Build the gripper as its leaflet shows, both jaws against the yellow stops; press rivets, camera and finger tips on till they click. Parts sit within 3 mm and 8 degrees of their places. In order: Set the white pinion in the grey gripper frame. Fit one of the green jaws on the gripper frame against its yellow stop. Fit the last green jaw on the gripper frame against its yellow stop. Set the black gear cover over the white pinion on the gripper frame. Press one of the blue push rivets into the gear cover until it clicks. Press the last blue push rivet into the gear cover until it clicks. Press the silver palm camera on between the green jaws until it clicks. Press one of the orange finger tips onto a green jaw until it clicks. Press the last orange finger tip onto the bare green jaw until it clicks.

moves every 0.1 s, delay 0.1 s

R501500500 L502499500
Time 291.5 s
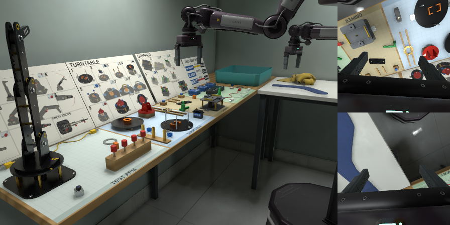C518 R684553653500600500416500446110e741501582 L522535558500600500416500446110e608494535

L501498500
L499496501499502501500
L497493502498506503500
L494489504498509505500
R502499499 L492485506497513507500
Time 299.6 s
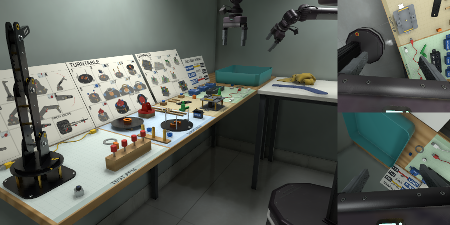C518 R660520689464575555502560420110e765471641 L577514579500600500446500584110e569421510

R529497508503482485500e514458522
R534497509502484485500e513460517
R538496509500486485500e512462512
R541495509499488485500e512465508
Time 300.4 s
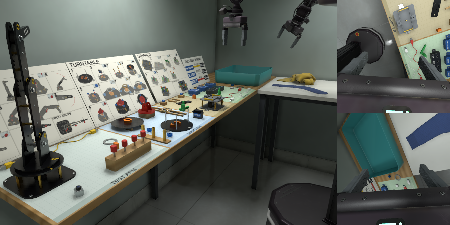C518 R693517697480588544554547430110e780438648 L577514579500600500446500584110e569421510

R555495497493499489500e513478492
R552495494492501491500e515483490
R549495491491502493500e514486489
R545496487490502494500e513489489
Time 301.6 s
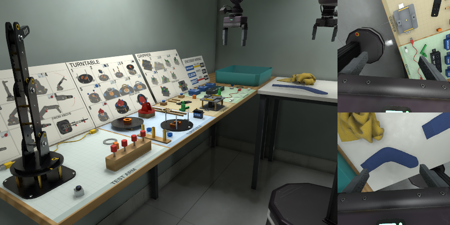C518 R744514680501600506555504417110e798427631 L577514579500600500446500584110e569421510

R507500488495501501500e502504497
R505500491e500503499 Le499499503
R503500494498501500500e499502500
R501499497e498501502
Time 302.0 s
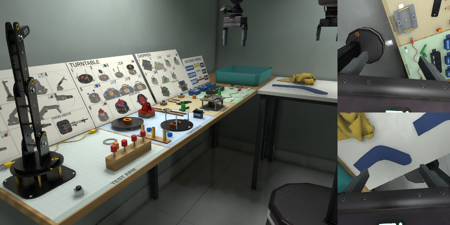C518 R746514677500600500554500416110e799428629 L577514579500600500446500584110e569421510

Re498501503
hold
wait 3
R500499498
R500499497
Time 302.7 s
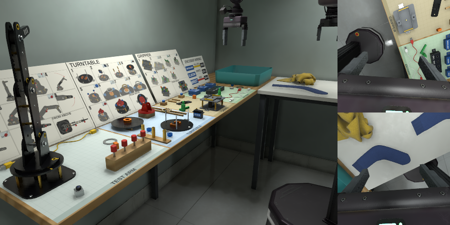C518 R746514676500600500554500416110e799428629 L577514579500600500446500584110e569421510

hold
hold
R501499499
R501501499 L500502499
R500507499e499508502 L500508499e500507502
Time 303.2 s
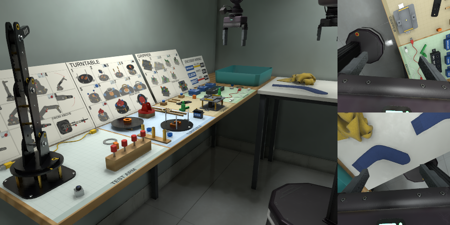C518 R746514676500600500554500416110e799428629 L577515579500600500446500584110e569421510

R500515499e499517502 L501515499e500516502
R500520499e499522502 L501520499e500522501
R500524499e499522502 L500524499e499523502
R500527499e498522503 L500527498e499522503
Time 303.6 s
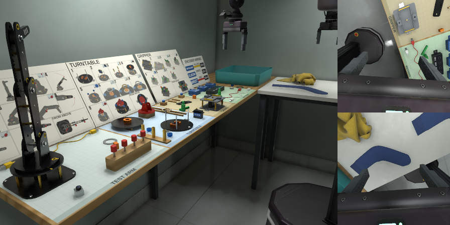C518 R746522676500600500554500416110e799437629 L577522579500600500446500584110e569430510

R500523499e499521502 L500523499e499521503
R500520499e499521501 L500520499e500520502
R501519499e499521501 L500519499e500520501
R501520498e499521501 L500521499e500521502
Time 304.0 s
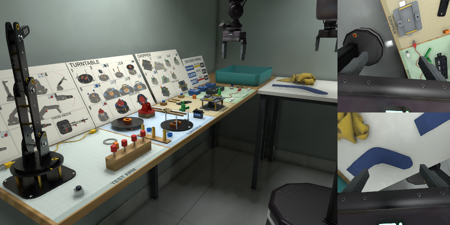C518 R746533676500600500554500416110e799446629 L577533579500600500446500584110e569440510

R500520499e499521502 L500521499e500521502
R500517499e499522501 L500517499e500521501
R500510499e500518501 L501510499e500516500
hold
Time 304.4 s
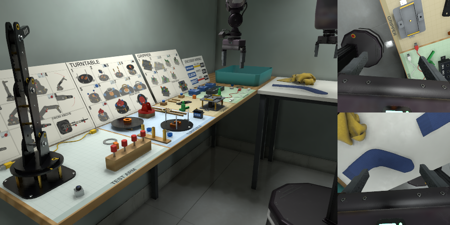C518 R746542676500600500554500416110e799455629 L577542579500600500446500584110e569449510

hold
hold
hold
hold
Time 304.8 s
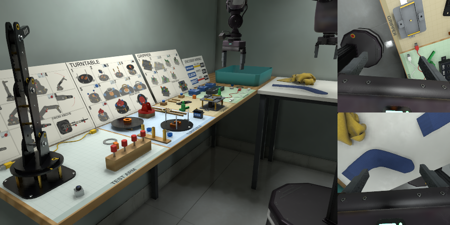C518 R746541676500600500554500416110e799456629 L577542579500600500446500584110e569449510

B501501501
L500500499 B503505504
B507513509
B512522514
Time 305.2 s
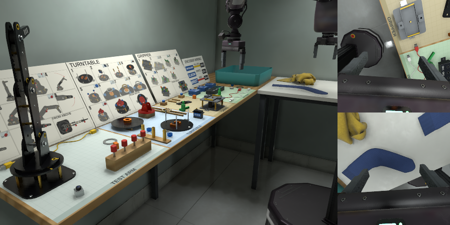C518 R743542677500600500555500416110e795456630 L575541577500600500445500584110e566449508

B517530520
B521536525
B524542529
B527548532
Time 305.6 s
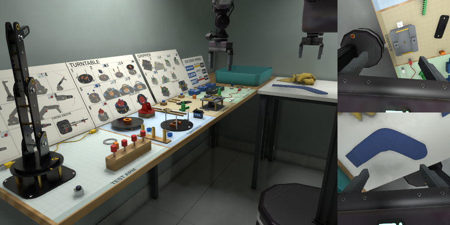C518 R713542678500600500561500421110e770456636 L553542567500600500439500579110e551449497

B529552535
B530555537
B531558539
B532559540
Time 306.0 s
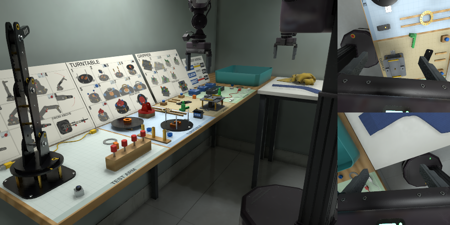C518 R670542677500600500570500428110e731456641 L524542547500600500430500572110e529449478

B532558540
B531557538
B529554536
B527550534
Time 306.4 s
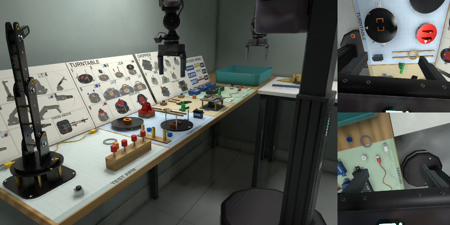C518 R620542668500600500579500438110e691456641 L492542520500600500421500562110e510449455

B525545531
B522539527
B518532522
B515525517
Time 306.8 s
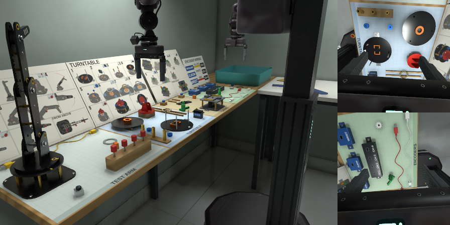C518 R593541660501600500583500444110e662456638 L477542504501600500417500556110e497449438

B510518512
B505510507
hold
hold
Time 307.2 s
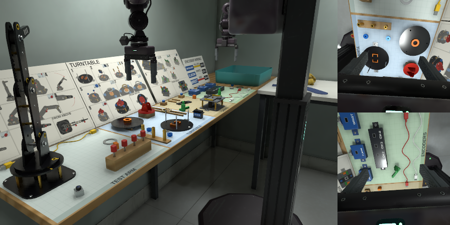C518 R585541657500600500584500446110e654456637 L472542498500600500416500554110e494449432

hold
hold
hold
hold
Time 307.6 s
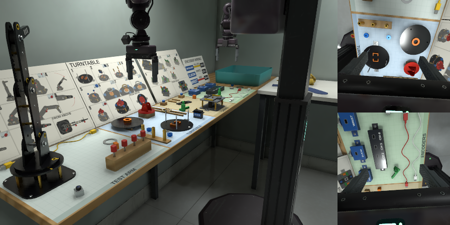C518 R586542658500600500584500446110e653456637 L473542499500600500416500554110e494449433

hold
hold
hold
hold
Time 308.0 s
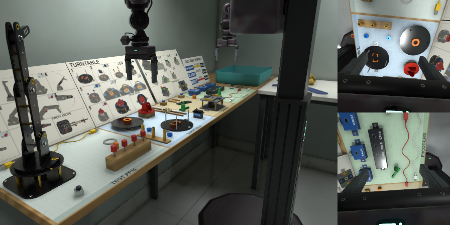C518 R586542658500600500584500446110e653456637 L473542499500600500416500554110e494449433

R504504505500501500460 L500500499500500500460
R507510511500503500460 L500500499500500500460
R512518519500506500460 L501500499500500500460
R516523527500508500500 L501499499500500500460
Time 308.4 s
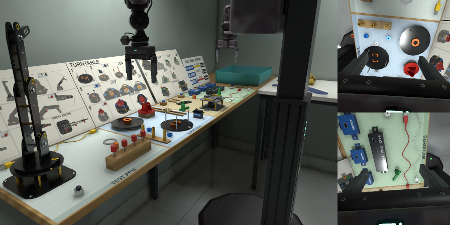C518 R589548665500600499580499440104e653456637 L473542499500600500416500554086e494449433

R519526531501508500500 L501499500500500500460
R520528532501509501460 L501499500500500500460
R520528532501509501460 L501500499500500500464
R520527532501509500474
